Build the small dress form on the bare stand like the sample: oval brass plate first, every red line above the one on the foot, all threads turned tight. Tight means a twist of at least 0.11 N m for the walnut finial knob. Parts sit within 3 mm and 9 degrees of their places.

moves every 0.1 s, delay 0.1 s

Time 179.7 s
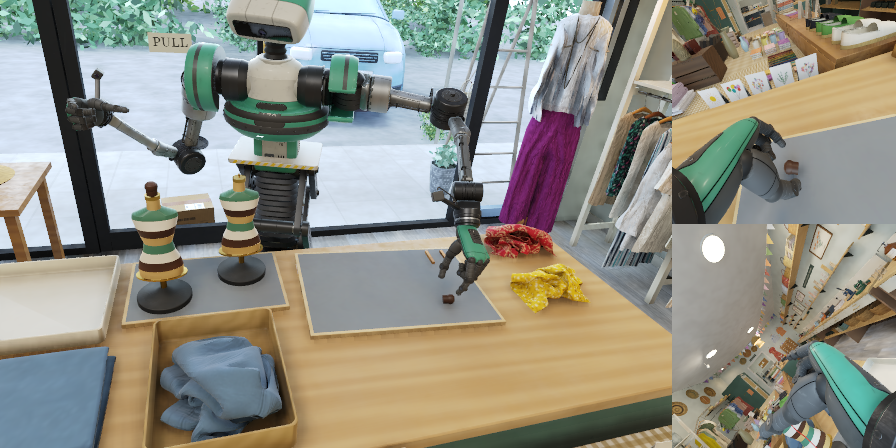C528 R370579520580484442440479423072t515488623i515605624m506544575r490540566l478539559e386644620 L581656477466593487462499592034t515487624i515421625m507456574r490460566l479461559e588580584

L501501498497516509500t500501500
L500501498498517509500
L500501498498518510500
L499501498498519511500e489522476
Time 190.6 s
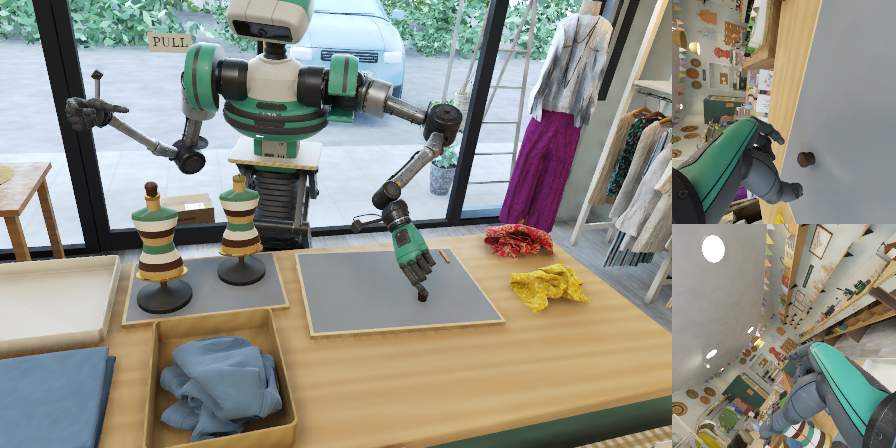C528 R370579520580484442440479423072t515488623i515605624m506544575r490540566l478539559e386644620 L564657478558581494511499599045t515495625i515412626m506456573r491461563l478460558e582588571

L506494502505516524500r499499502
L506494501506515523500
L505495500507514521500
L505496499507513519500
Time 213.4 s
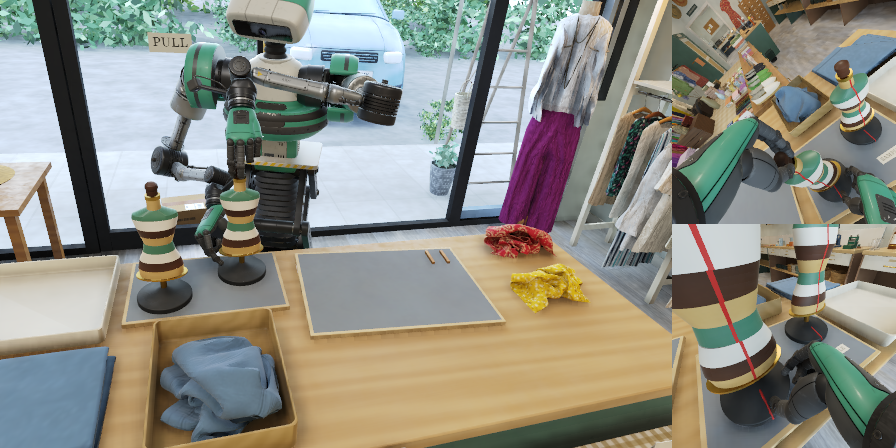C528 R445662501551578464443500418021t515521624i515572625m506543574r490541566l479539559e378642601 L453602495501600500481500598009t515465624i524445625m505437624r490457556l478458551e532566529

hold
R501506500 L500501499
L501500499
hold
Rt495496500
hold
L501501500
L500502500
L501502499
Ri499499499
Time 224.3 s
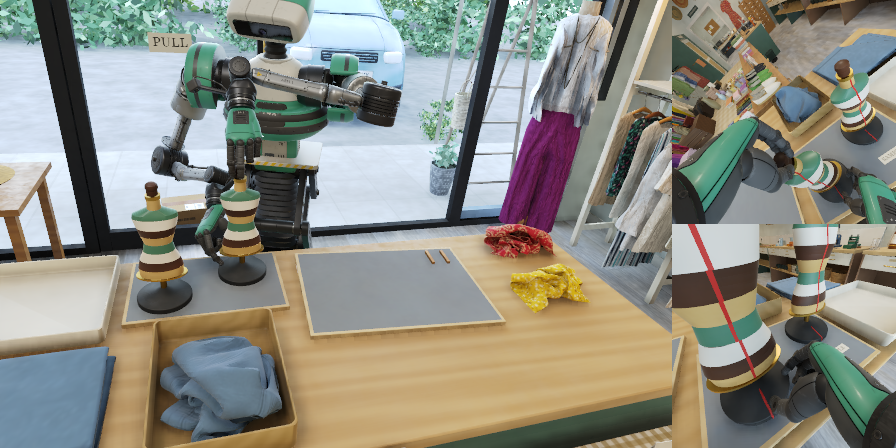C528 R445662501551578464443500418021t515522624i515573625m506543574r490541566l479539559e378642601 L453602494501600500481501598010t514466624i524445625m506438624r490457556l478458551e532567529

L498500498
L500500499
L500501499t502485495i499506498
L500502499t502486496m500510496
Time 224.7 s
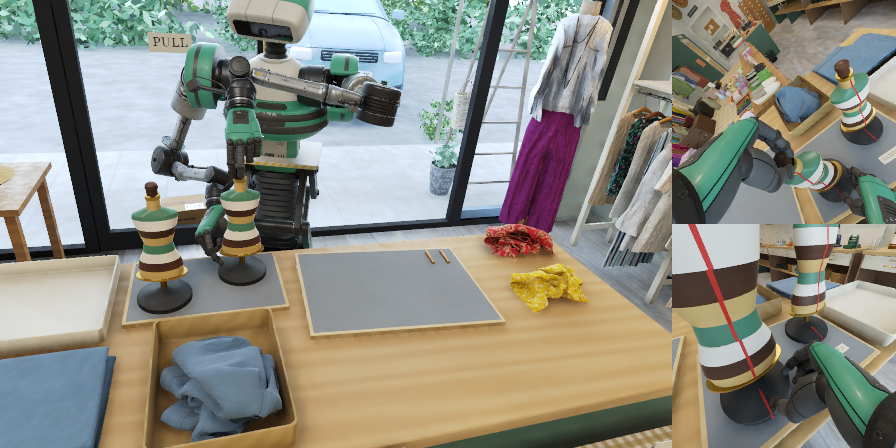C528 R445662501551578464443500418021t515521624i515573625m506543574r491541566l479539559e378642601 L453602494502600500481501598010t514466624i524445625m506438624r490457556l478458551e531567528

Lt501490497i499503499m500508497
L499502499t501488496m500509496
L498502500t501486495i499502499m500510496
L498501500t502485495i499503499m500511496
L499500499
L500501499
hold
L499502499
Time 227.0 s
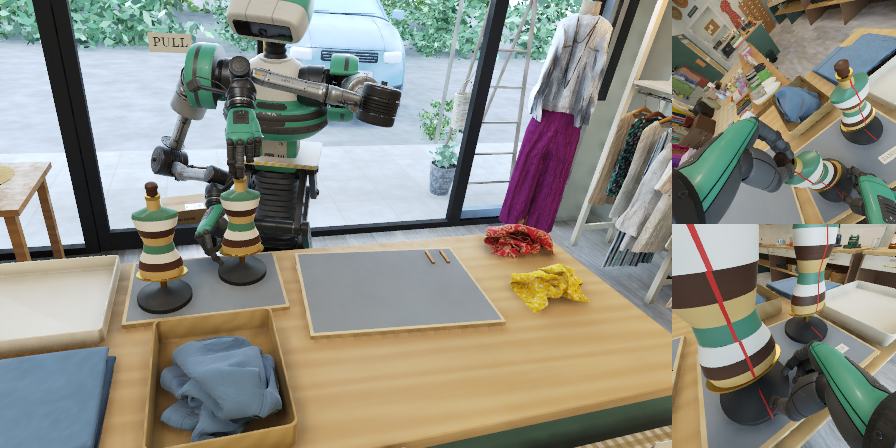C528 R445661501551578465443500418021t515522625i515573625m506543574r490541566l479539559e378642601 L453602494501600500481501598009t515466623i523447624m506437625r490457556l478458551e531567529

L499501501
Ri500499500 L500500501
L501500500
hold
L500500500
hold
Rt496498499 Lt502487496m499512495
L500500500500501500500
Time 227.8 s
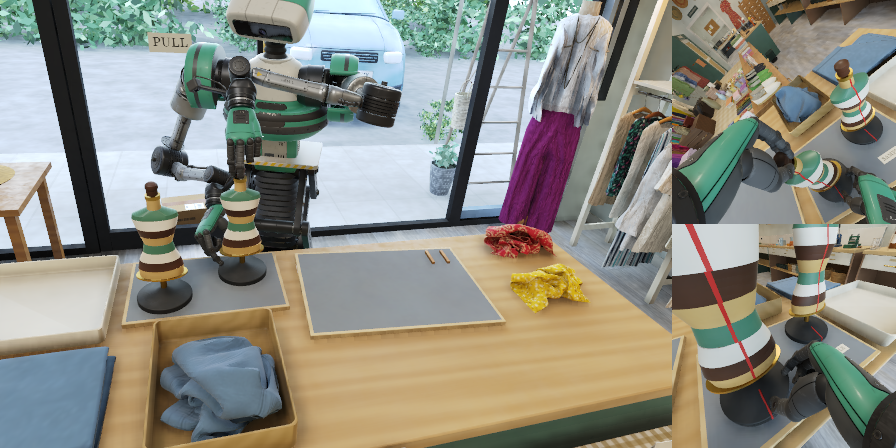C528 R445661501551578465443501418022t515521625i515573626m506543574r490541566l479539559e378642601 L453602495501600500481501598009t515466623i523447624m506437625r490457556l478458551e532567529

L500500500500512500500
L501500501500526500500
L502500502500540501500
L502500503500550500500e539511513
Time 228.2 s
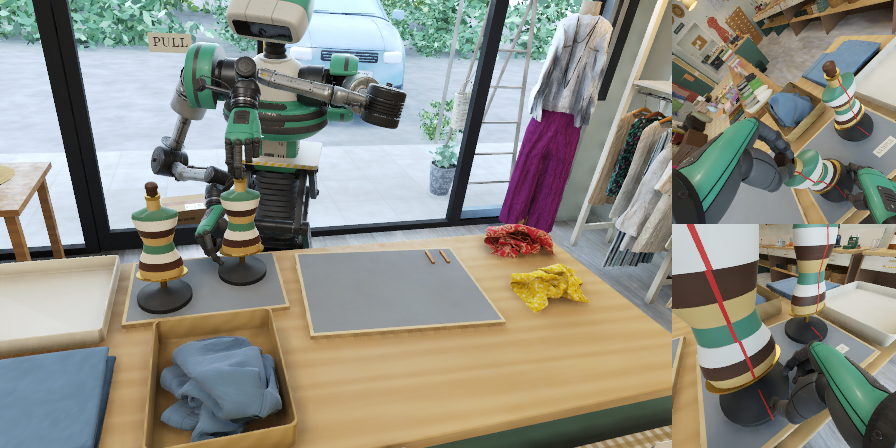C528 R445662501551578464443500418022t515520624i515572626m506543574r490541566l479539559e378642601 L453602495502600499500501600009t516466624i523446625m505437624r490457556l478458551e536568530

Rt497500501 L502500503500554500500
L503500502500555500500
L503500501500555501500
L503500501500555501500
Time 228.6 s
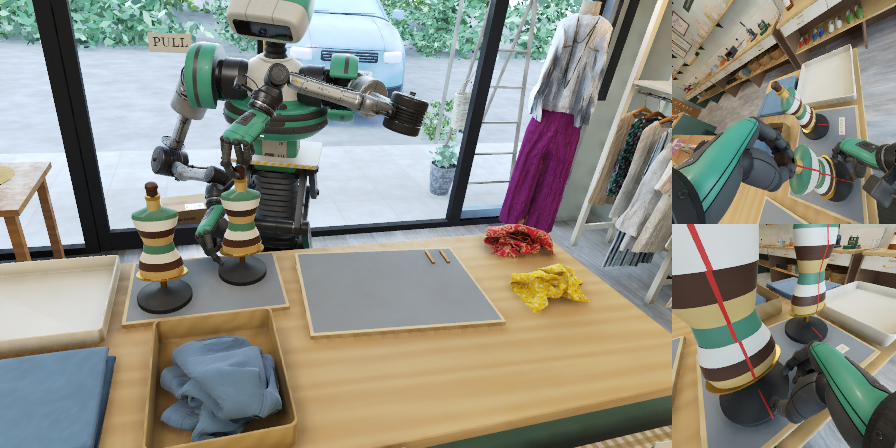C528 R445662501551578464443500418022t515521624i515572626m506543574r490541566l479539559e378642601 L454602496501600499570500572009t516465624i523446625m505437624r490457556l478458551e550574535

L504500500500555501500
Rt496499500 L503500499500555500500
L503500498500555500500
L503500498500556500500e460499485
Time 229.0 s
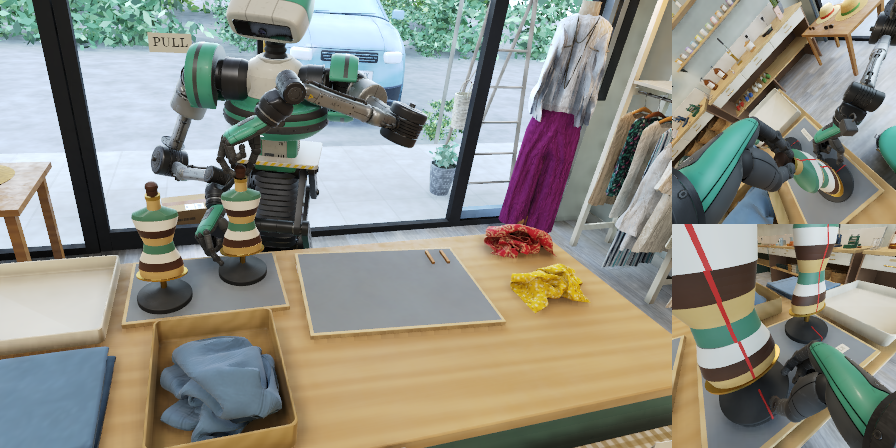C528 R445662501551578465443500418022t515521625i515572626m506543574r490541566l479539559e378642601 L455602496500600499600500498009t516465624i523446625m505437624r490457556l478458551e547580534

L502500498500556500500t499487496i499505498
L502500497500555500500
L501500497500548500500e452483492
L501501498499540500500e463477496
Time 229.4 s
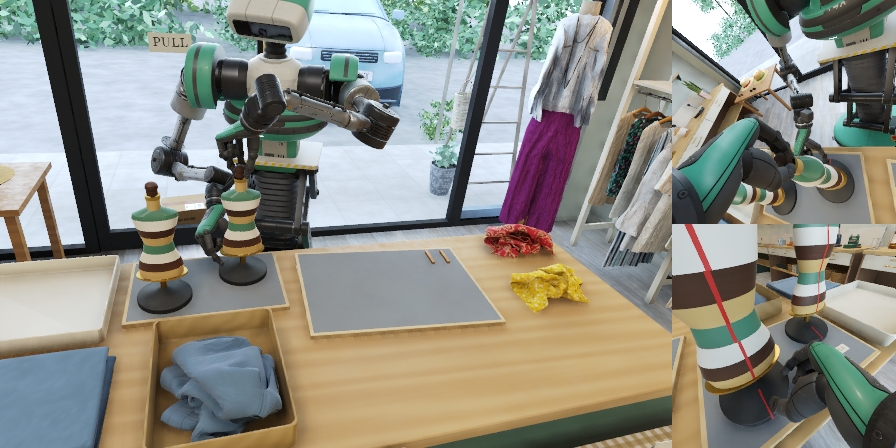C528 R445662501551578465443501418022t515521625i515572626m506543574r490541566l479539559e378642601 L456602495498600500566502425009t516466624i523447624m505438624r490457556l478458551e528578528

L501500498499525500500
hold
L500500499
L500500499499500499500
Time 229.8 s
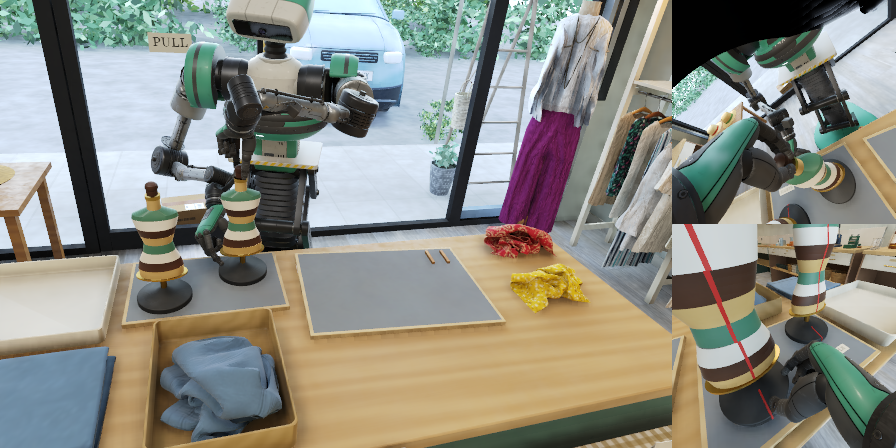C528 R445662501551578465443501418022t515521625i515572626m506543574r490541566l479539559e378642601 L456602495497600501533502406009t516467624i523447624m505438624r490457556l478458551e517573527

hold
hold
Rt496500499 L500499499e501496500
L500498499t498486495i499503498m500510496e501493500
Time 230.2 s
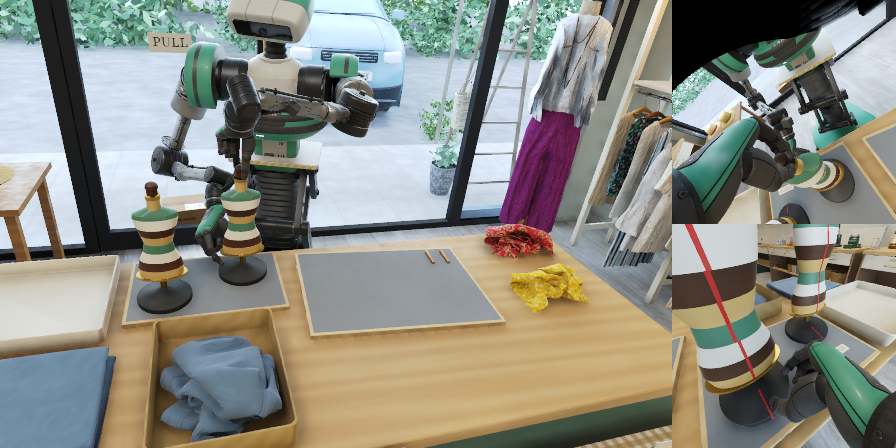C528 R445662501551578465443500418022t515521625i515572626m506543574r490541566l479539559e378642601 L456602495498600501533501405009t516466624i523447624m505438624r490457556l478458551e517572527

L500497499e501494500
Rt496500500 Le500497500
hold
hold
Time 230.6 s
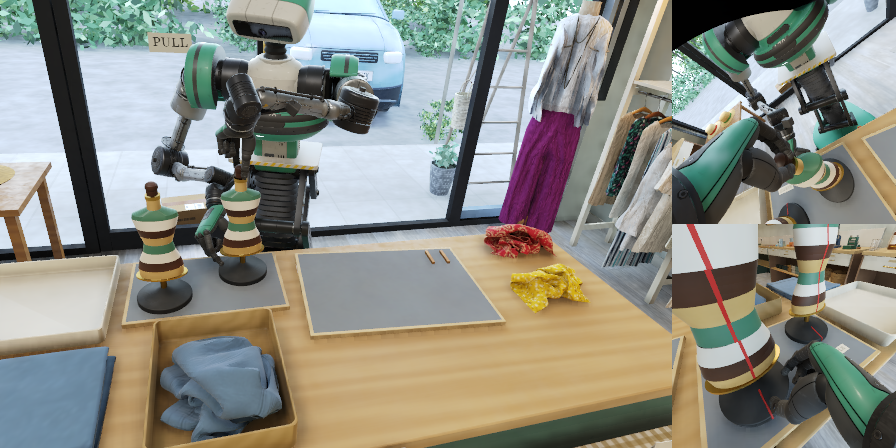C528 R445662501551578464443500418022t515521624i515572626m506543574r490541566l479539559e378643601 L456602495498600501533501406009t516466624i523447624m505438625r490457556l478458551e518571527

Rt496501500
hold
Lt498488496i500503499m500509496
L497498500500499499500t499495499i500501500m500504499
Rt496501500 L494499500500497499500t500501500i500499500m500499500e497494500
L495499500499497499500t500501500e500492500
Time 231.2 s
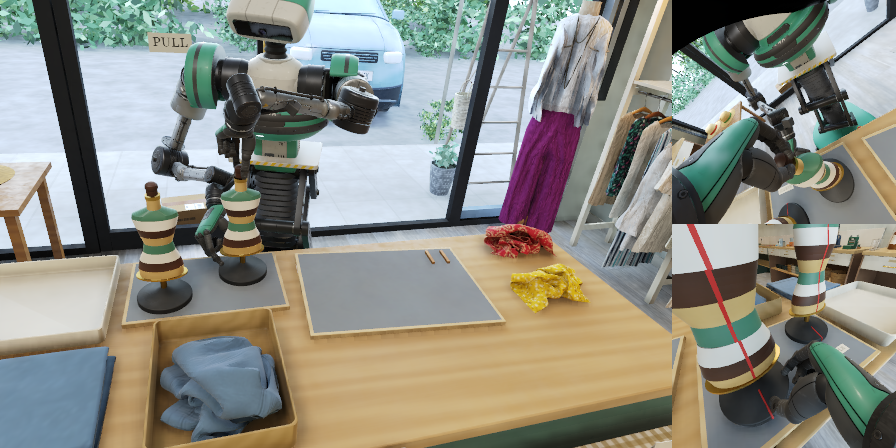C528 R445662501551578464443500418022t515521624i515572626m506543574r490541566l479539559e378642601 L456602495499600501533501406010t516467624i523447624m505438625r490457556l478458551e517571527

Ri500500499 L497499499t500501500i500498500m500498500e500494500
L498500499500499500500t499501499i500498500m500497500e500497500
Ri499499499 Lt499503499i500495500m500495500
R500505500 Lt498509499i501485500m500490500r500501502l500501501
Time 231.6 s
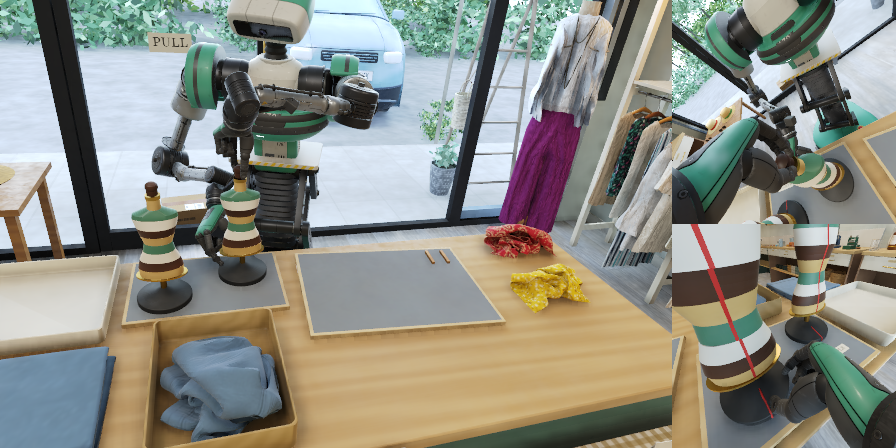C528 R445662501551578464442500418021t516522624i515573625m506543574r491541566l479539559e378643601 L455601495500600500536500407016t517471625i524444624m505436625r490457556l478458551e517568527

Ri500499500 Lt498510499i501481500m501492500r500502506l501502505
Ri500500501 Lt499508500i500487501m501496500r500501504l500501504
Rt495500500 L500500499500498500500t500502500i499496501r500501507l500501503
L500500499500487500500t500499501l501502503
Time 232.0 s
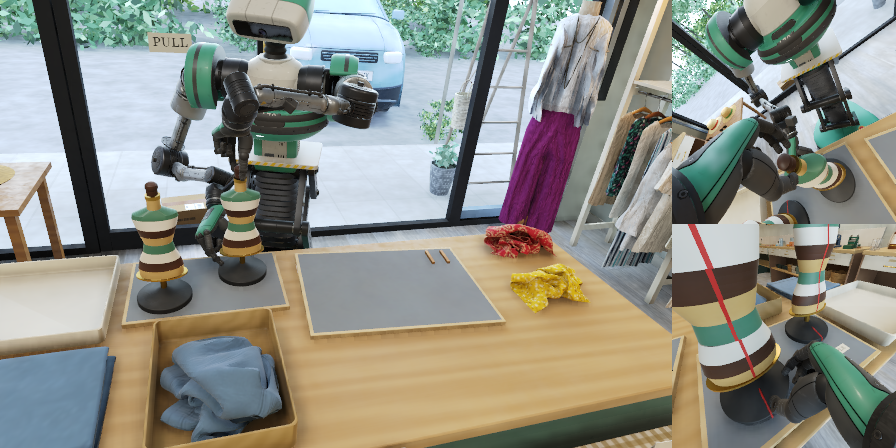C528 R445662501551578464443500418021t516522624i515572625m506543574r490541566l479539559e378643601 L455601495499600500536500407039t515481624i524426625m506427625r490459560l478460555e517568527

L499501498500473500500r500501505l501501503
L500500498501460500500e541503504
L501500499501451500500l500500501
L501500500500447501500l500500501
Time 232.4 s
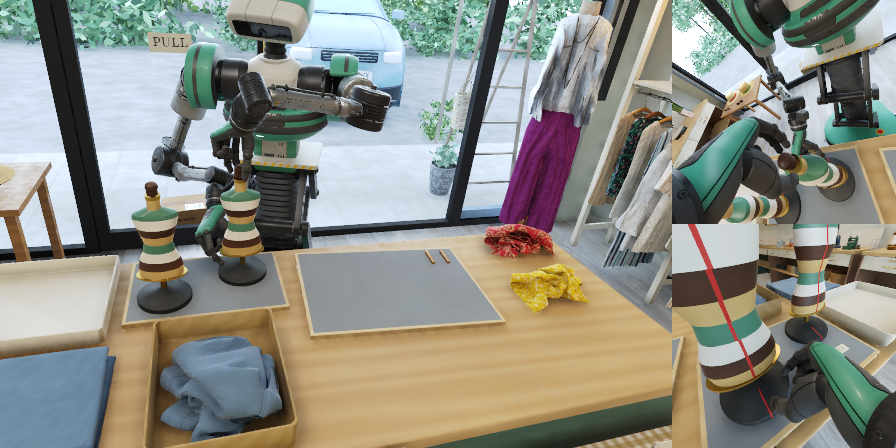C528 R445662501551578464442500418021t516522624i515572625m506543574r491541566l479539559e378643601 L454601494500600500567500426038t515480625i523427625m506427625r491460566l479461558e528569528

L500500500500447501500l500500501e548494516
Rt494500500 L499499499501447501500
L499499499500447501500
L500500500500448501500e522476515
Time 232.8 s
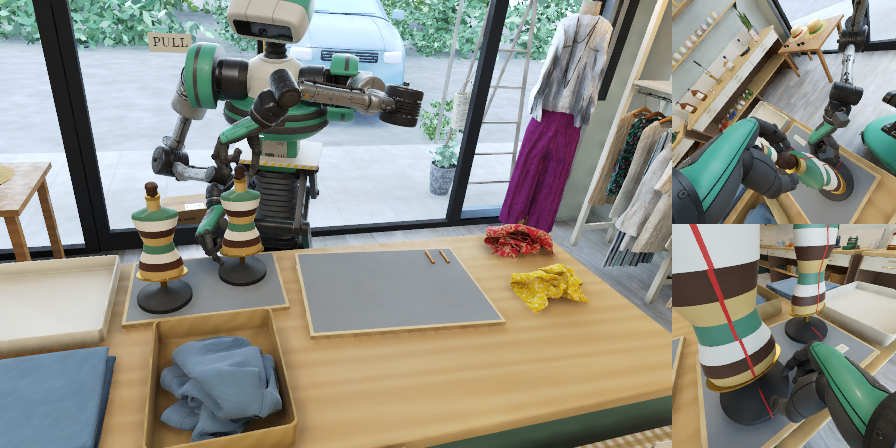C528 R445662501551578464442500418021t516522624i515572625m506543574r490541566l479539559e378642601 L454601494501600500600499496038t515480625i523427625m506427625r490460566l479461559e547567534

L500500500500450501500
Rt494499500 L499500499500451501500
L499500499501450500500
L499500499501449500500e477474497
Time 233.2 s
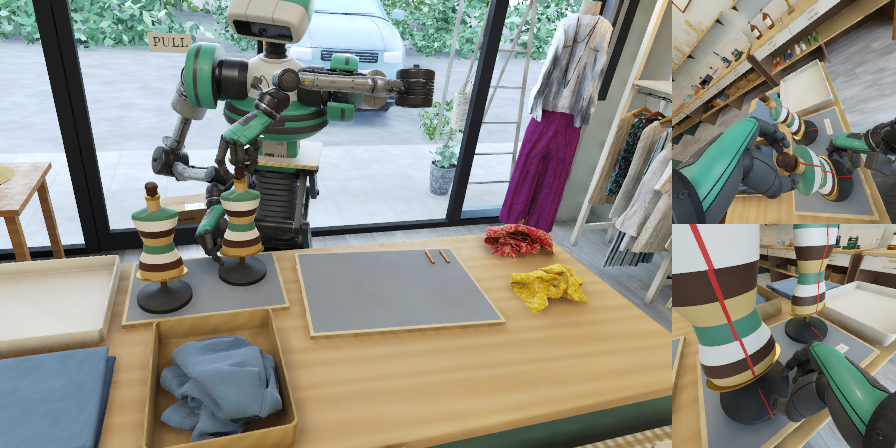C528 R445662501551578464442500418021t516522624i515572625m506543574r490541566l479539559e378642601 L454601495500600500576500565038t515480625i523427625m506427625r490460566l479461559e553557539

Ri501500500 L499501499500447500500
L499501499500446500500
Rt494498500 L499500499501446500500e454483491
L500500499501446499500
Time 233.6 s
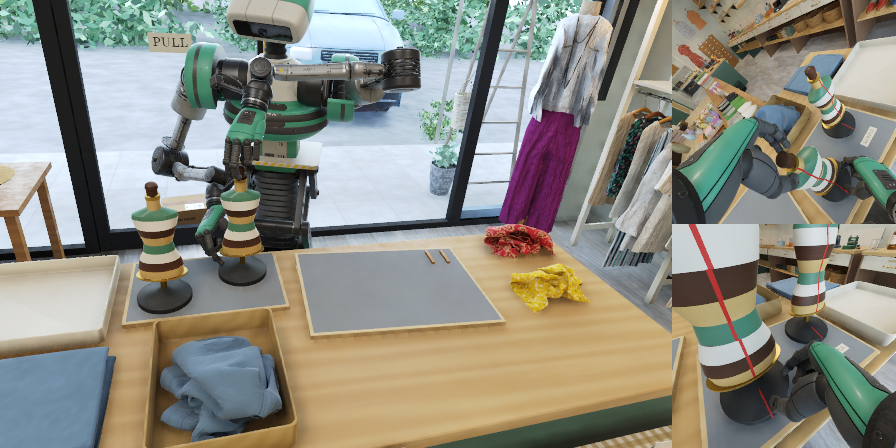C528 R445662501551578464442500418021t516522625i516572625m506543574r490541566l479539559e378643601 L454601495499600500508500600038t515480625i523427625m506427625r490460566l479461559e541547536

Ri499500500 L500500499501446499500e448491494
L500501500501446499500
L500501500501447499500e450494501
Rt494498500 L500502500502447499500e450488508
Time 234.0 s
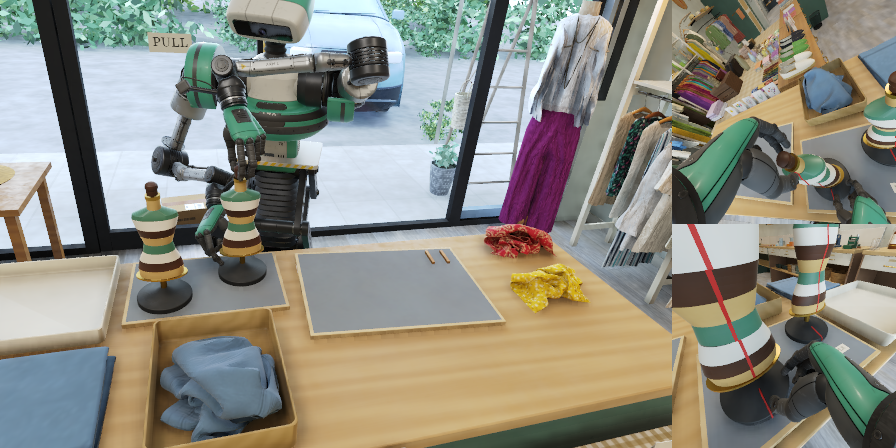C528 R445662501551578464443500418021t516522625i515572625m506543574r490541566l479539559e378642601 L454601494499600499434500575038t515480625i523427625m506427625r490460566l479461559e521544533

L500500500501446500500e455495507
Rt494497500 L499499500501451500500
L500500500501460500500e474509501
L501501500501474500500e482501504
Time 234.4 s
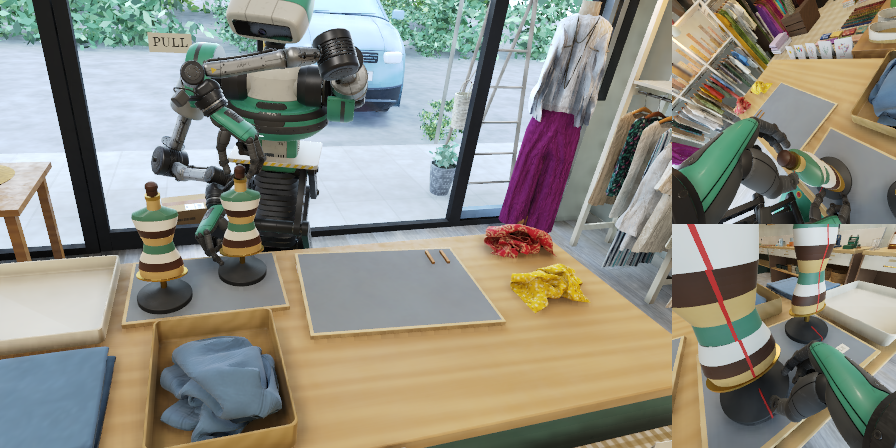C528 R445662501551578464443500418021t516522625i515572625m506543574r490541566l479539559e378642601 L454601494499600500400499508038t515480625i523427625m506427625r490460566l479461559e503543535

L500499499500489500500
L500500500
hold
Lt500499500
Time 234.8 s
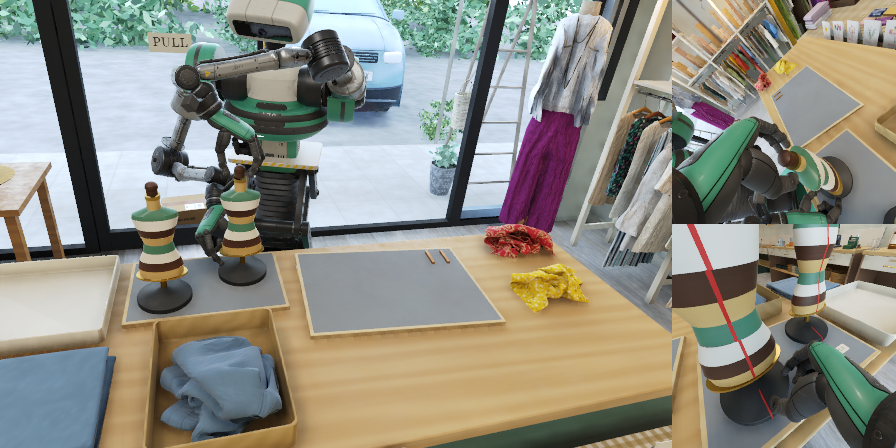C528 R445662501551578464443500418021t516522625i515572625m506543574r490541566l479539559e378643601 L454601494500600500401500484038t515480625i523427625m506427625r490460566l479461559e498543536

Lt500495500i500505500m500504500
Rt494497499 L501500499
L502501499t500496500i500505500m500504500
L502501499t500495499i500502500r500500499
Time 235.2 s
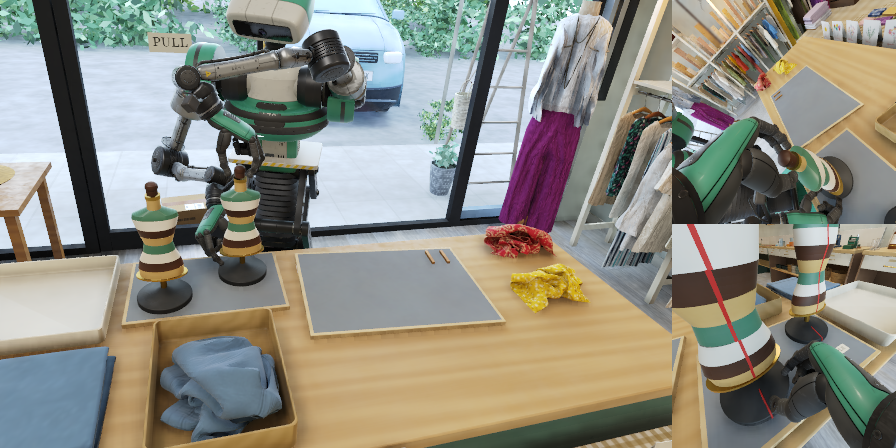C528 R445662501551578464443500418021t516521624i515572625m506543574r491541566l479539559e378643601 L454601494500600500401499484031t515476625i523430625m506430625r490460566l479461559e498543536

Lt500499500r499500500
Ri499501500
hold
hold
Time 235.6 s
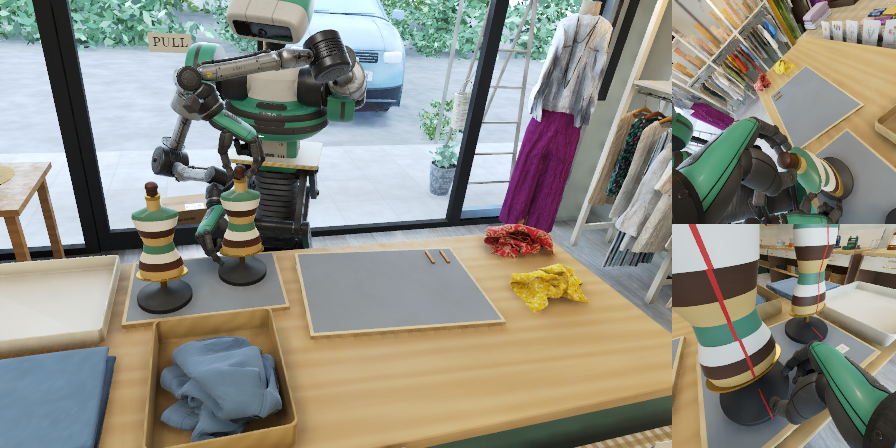C528 R445662501551578464442500418022t515521624i515572625m506543574r491541566l479539559e378643601 L455602494499600500401499484027t515474624i523432625m506432625r490460566l479461559e499543536

Lt500496500i500503500m500503500
Rt495499501 Lt500495500i500505500m500504500
Lt500495500i500505500m500504500
Lt500500499i500505500m500504500
Ri500501500 L501500500t500501500i500505500m500504500
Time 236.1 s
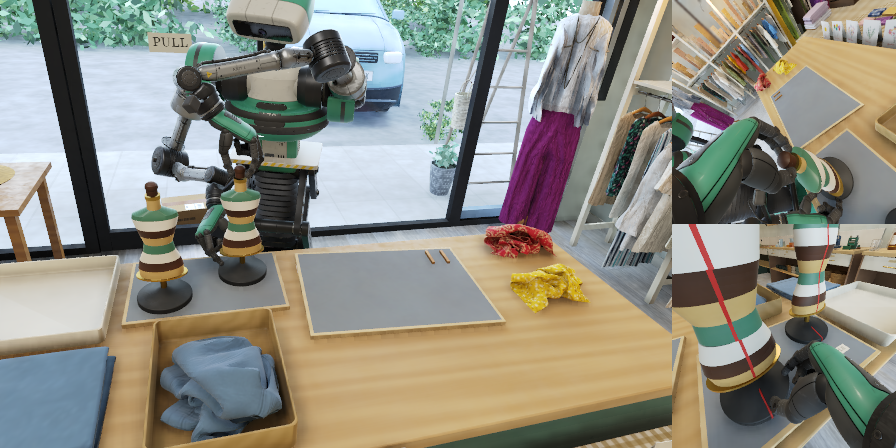C528 R445662501551578464443500418021t515521624i515572625m506543574r490541566l479539559e378643601 L455602494499600500401499484020t515471625i523436625m506435625r490460566l479461559e499543536

Li500505500m500504500
Rt495498500 Li500500499m500505500
Ri500499500 L500500499m500505500
Ri500499500 Lm500505500
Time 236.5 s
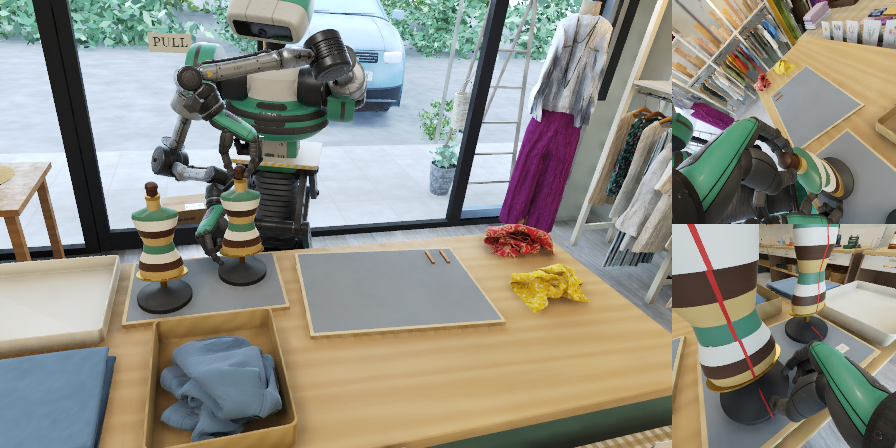C528 R445662501551578464443500418021t515522625i515573625m506543574r490541566l479539559e378643601 L455602494499600500401499484017t515473625i524440626m506440625r490460566l479461559e499543536

Lt500497499m500500499
Lt501488497i499504499m500503498r500500499l500499499
Lt501484496i499506499m500505497r500500497l501500497
L500500499501503500500t501486497m500506498l501499497
Rt495498500i500499500 L501500499501515500500t501485496i499507498m499508497r500500497e510502496
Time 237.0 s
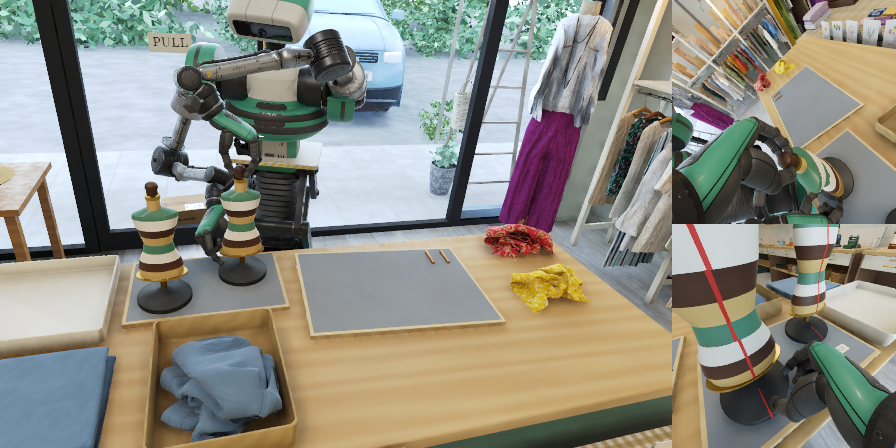C528 R445662501551578464443500418022t515521625i515573625m506543574r490541566l479539559e378643601 L455602494499600500401499484014t515470624i523440625m506442625r490460565l479461558e499543536

L501500499500530500500t502483494i499508497m499509496r500500497l501499498
L500500498499543500500t502481494i499509497l500500498e524482505
Rt496498500 L500499498499550500500t502478492i499510496m500510495r500500497l500500498
L500499498500552500500t502476491i498512496m500511494r500499497l500500498
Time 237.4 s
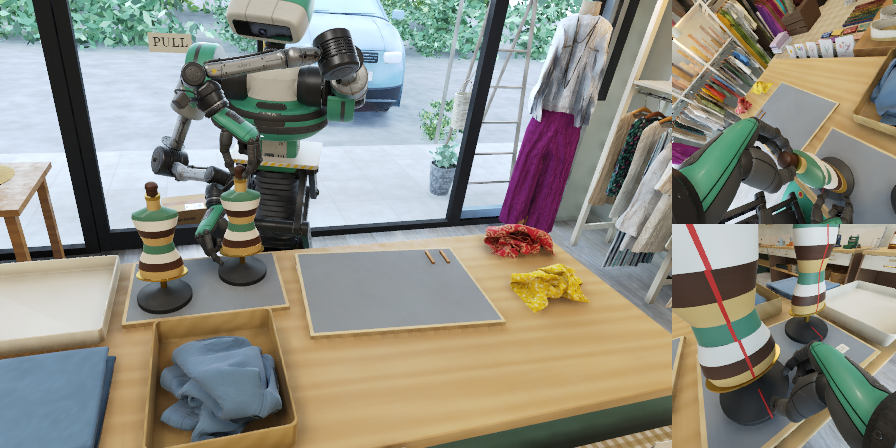C528 R445662501551578464443500418022t515521625i515573625m506543574r490541566l479539559e378642601 L455602494500600501403500525013t515469624i524440625m506443625r490460561l479460555e505540536

L500499498500553500500t502474489i498513495m499512493l500499498
L499499498500554501500m499512494r500499497l500499498
L499499498500553501500t503474490e549501505
Ri500499500 L499498499500553500500r500499498l500499499
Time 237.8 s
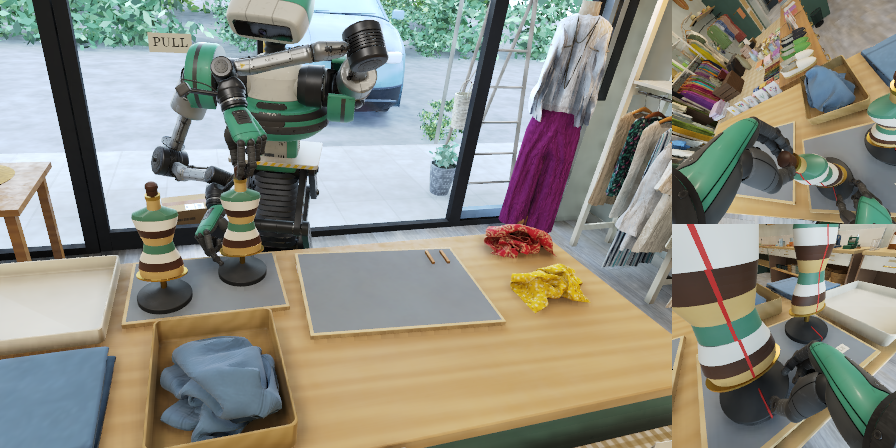C528 R445662501551578464443500418022t516521625i515573625m506543574r490541566l479539559e378642601 L455602494500600501450499587012t515469624i524440625m505443625r490459558l478459552e523536538

L499498499500553500500
L499498499500554501500e545519506
Ri500499500 L499498500500553501500r500498499
L499498500500550501500
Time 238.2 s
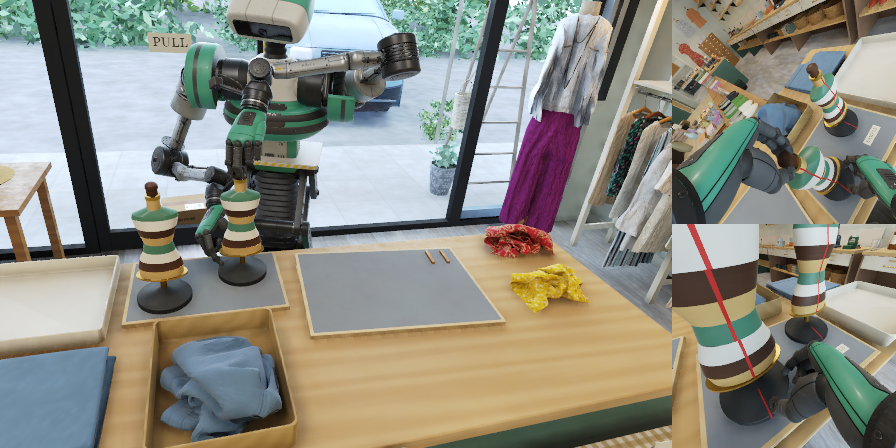C528 R445662501551578464442500418022t516521625i515572625m506543574r490541566l479539559e378642601 L455602494501600501527499596012t515469624i524440625m506443625r490458556l478458551e544542540

L499498500500548501500
L499498500500547500500e509522496
L499498501500546500500
Rt495499499 L499498501500546500500e493523489
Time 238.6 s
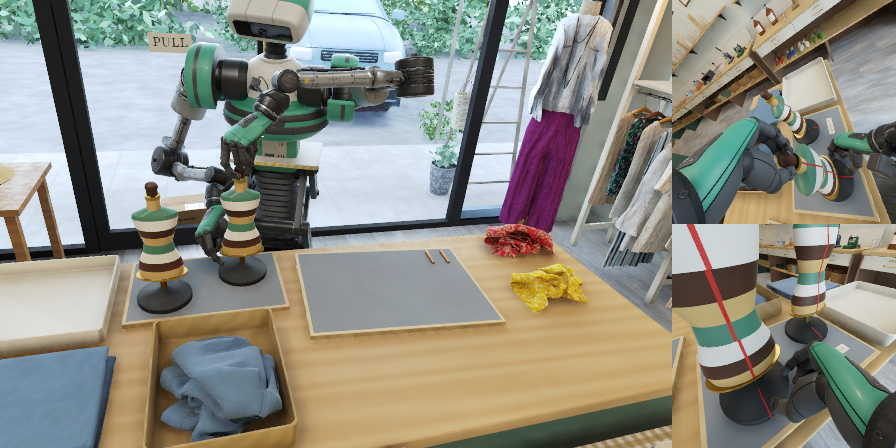C528 R445662501551578464442500418022t515521625i515572625m506543574r490541566l479539559e378642601 L455602494500600501584499554012t515469624i524440625m506443625r490457556l478458551e552553540

L500498501500550500500
L499498501500553500500e471520482
L499498502500554500500
R500505501t496500500 L500498502499555500500e455509484
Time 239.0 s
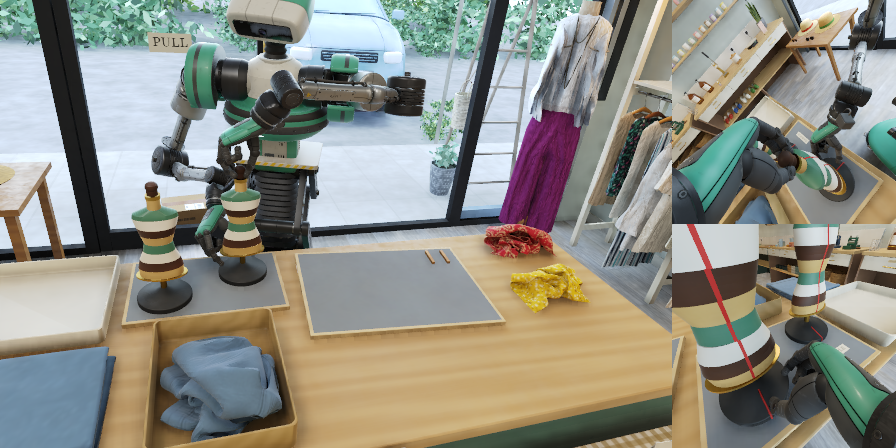C528 R445662500551578464442500418022t515520624i515572625m506543574r490541566l479539559e378643601 L454602494500600501599500484012t515469624i524440625m506443625r490457556l478458551e545563534

Rt496501500 L500498502499555500500
L500498502500550499500
L501499502500543499500e452496495
Rt495502500i499500500 L501499501500531499500
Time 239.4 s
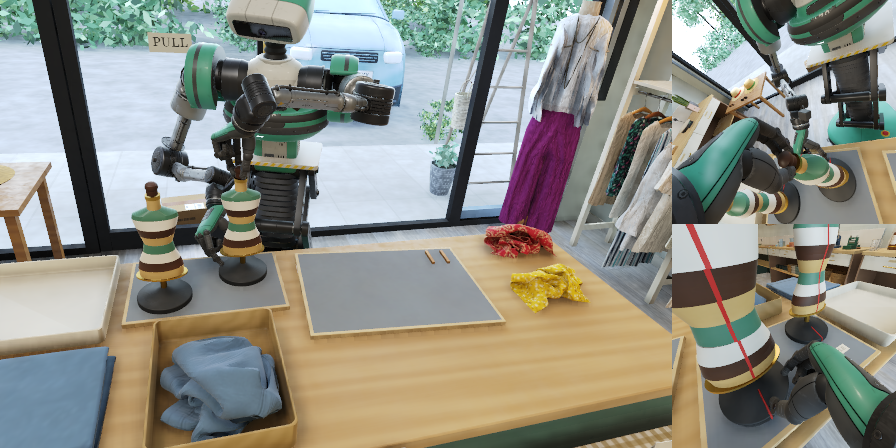C528 R445662500551578464443500418022t515520624i515572625m506543574r490541566l479539559e378643601 L454602494499600501558501419012t515469624i524440625m506443625r490457556l478458551e525566527

L501498501499515499500i497514494
hold
Rt496502500
hold
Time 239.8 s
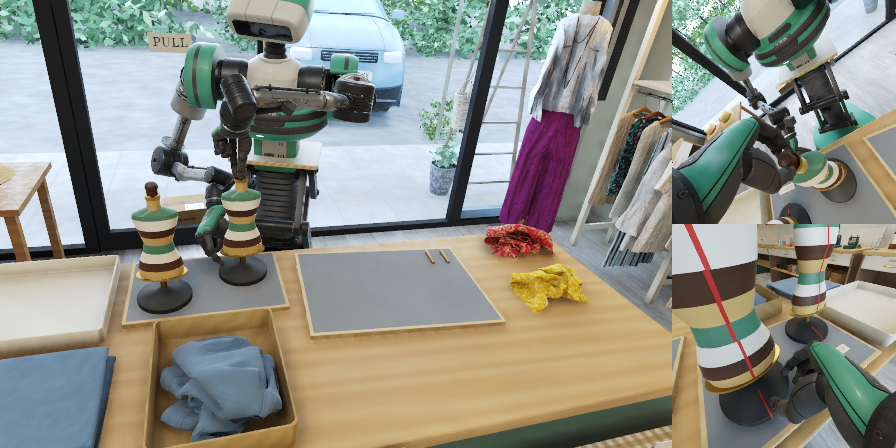C528 R445662501551578464443500418022t515521624i515572625m506543574r490541566l479539559e378642601 L454602494499600501532501405012t515469624i524441624m506444625r490457556l478458551e516565527

Rt496502500i499500500
Lt502485495i498507497m500506497
L501499500499498499500t500499500i500501500m500501500
R500505500t496502500 L501499500499491499500t500501500i500499500m500499500
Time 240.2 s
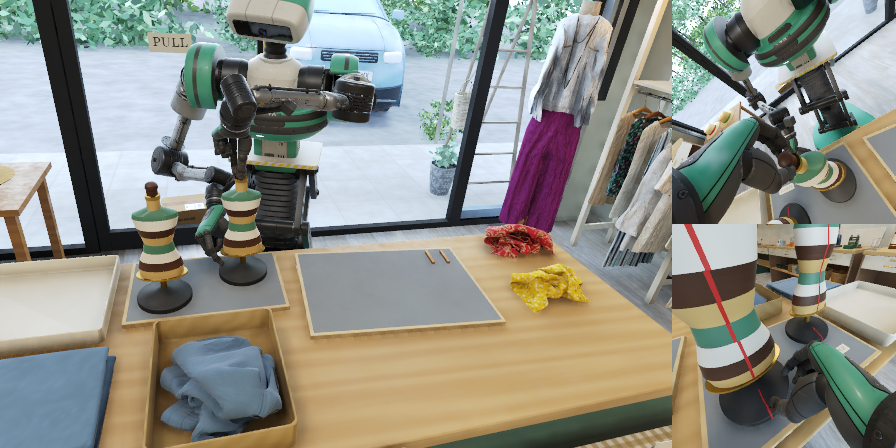C528 R445662501551578464443500418022t515521624i515572625m506543574r491541566l479539559e378642601 L454602494499600501532501405012t515469624i524441624m506444625r490457556l478458551e516565527

L501499500499480499500t500501500i500498500m500498500
Rt496502500 L501500499500467499500t501500500i500498500m500498500e535501502
L501500499500455500500t501501499i500497500m500497499
Rt496502500 L501500499500448500500t501505499i500492500m500490500r500501502l500501501e554495511
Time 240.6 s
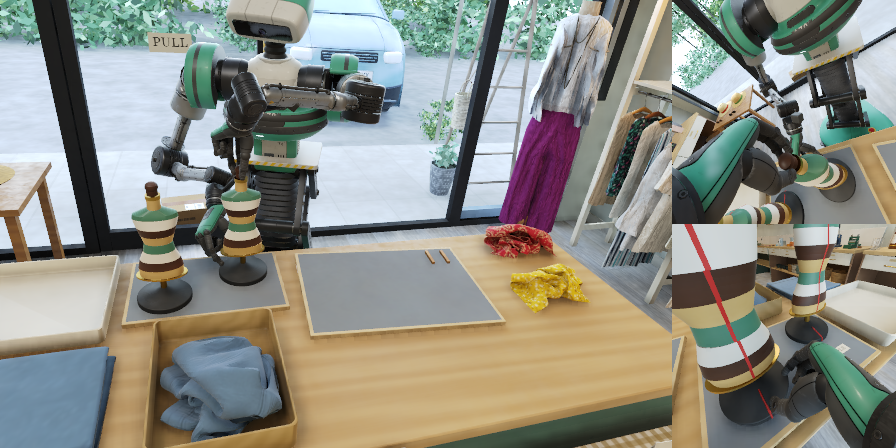C528 R445662501551578464443500418021t515521625i515572625m506543574r490541566l479539559e378642601 L454601495500600500557500418018t514473625i524439625m506441625r490457556l478458551e524565528

Ri501500500 L501500499500446500500t501507499i500492500m500489500r500502506l500500503
L501501499500446500500t500505500i500494501r500501504l500501503
Re501500501 L500501499500446501500t500501501i500497501r500503504l501503504e538482520
L500501499500447501500r500502504l501502504
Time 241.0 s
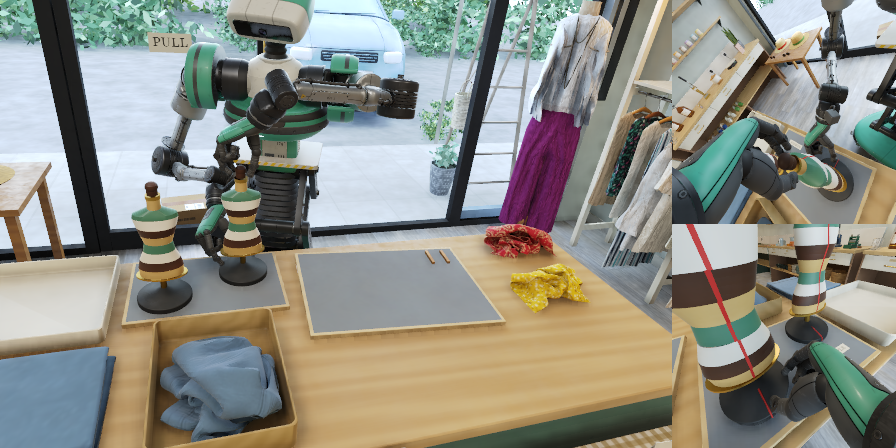C528 R445662501551578465443500418021t515522625i515572625m506543574r490541566l479539559e378642601 L455601494501600500598499481033t515479624i524431625m506430625r490458560l478459554e545563533

Rt496501499 L500500499500450501500t500498500l501501503e515464519
L499501499499452501500
L499500499499453500500r500500502l500500502
Ri499500500 L499501499500454500500
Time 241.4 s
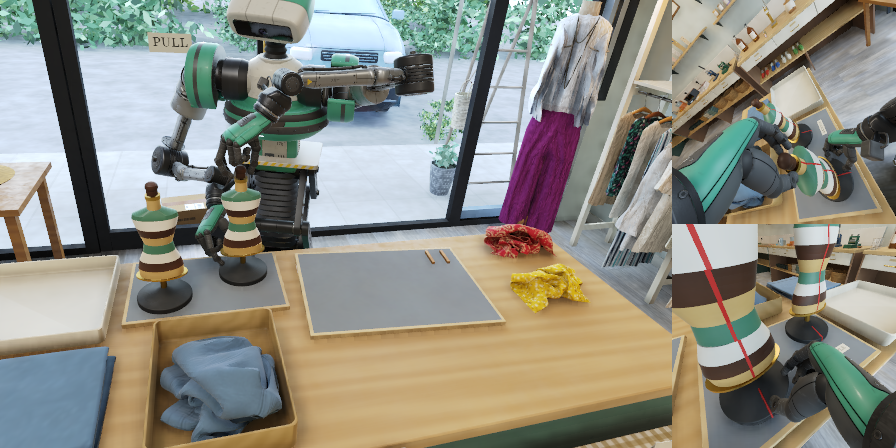C528 R445662501551578465443500418021t515522624i516572625m506543574r491541566l479539559e378642601 L455602494501600501585499553033t515477624i524429626m506429625r490460564l479461558e552549541

Rt496501500 L500501499500452500500e475468505
L500501499500448500500r500499501
R499505500 L500500498500446500500e456474500
L500500498500446500500
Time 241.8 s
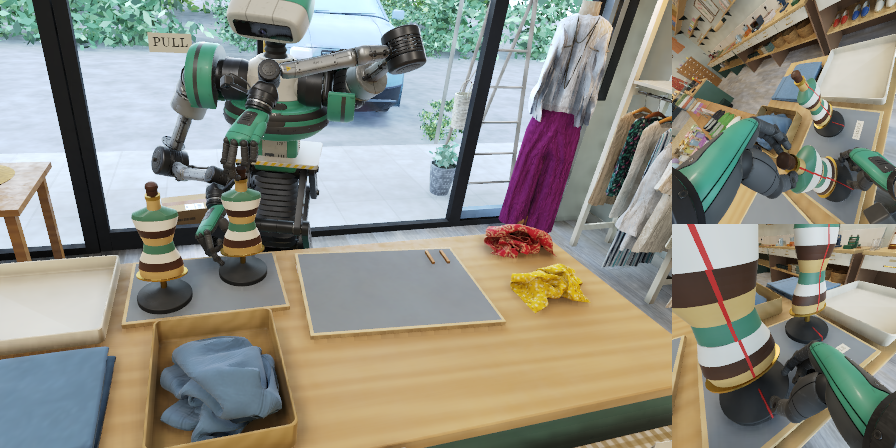C528 R445662501551578464443500418021t515522624i515572625m506543574r490541566l479539559e378642601 L455602494500600501528499596033t515477624i524429626m506429625r490460566l478461559e542536543

L500501499500446499500
L500501500501447499500e448494497
Rt496500500 L500501500501447500500
L500500500501446500500
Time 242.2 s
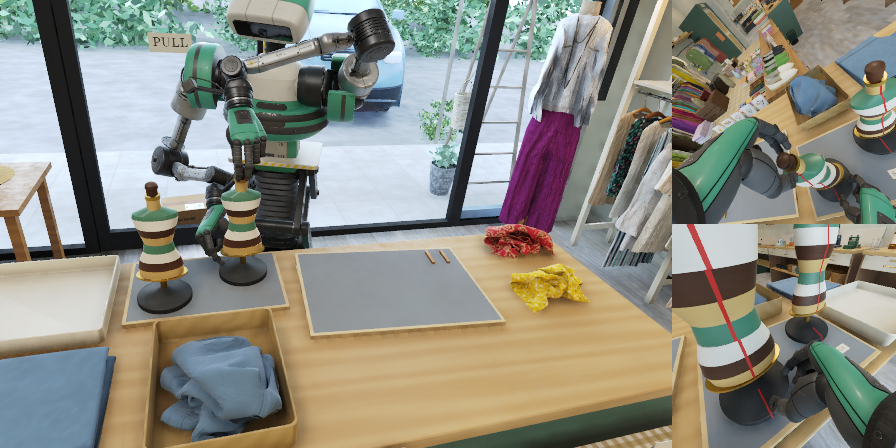C528 R445662501551578464443500418021t515522624i515572625m506543574r491541566l479539559e378642601 L455602494499600500451499587033t515477624i524429626m506429625r490460566l478461559e521530542

L500501500501446499500
L500501500501448499500e466526488
L500501501501454500500e479533484
L501502500501461500500
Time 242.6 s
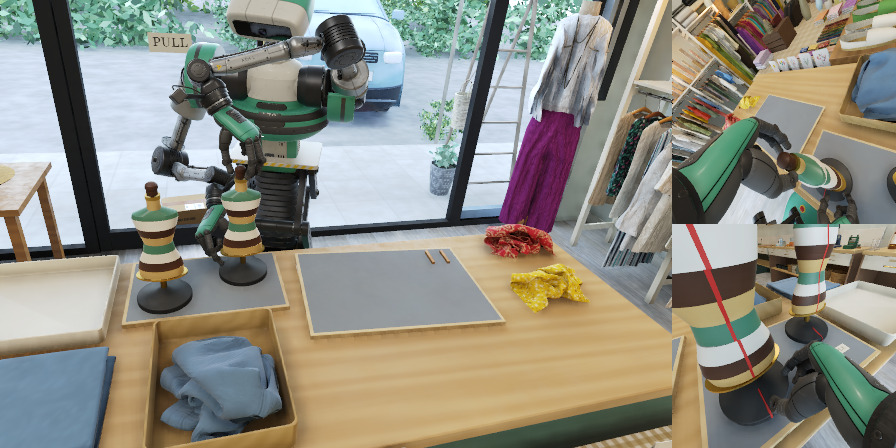C528 R445662501551578464443500418021t516521624i515572625m506543574r490541566l479539559e378642601 L455601494500600500403500525033t515477624i524429626m506429625r490460566l478461559e504537538

L501502499501476500500e487510498
L500501500500491500500
L500499500
hold
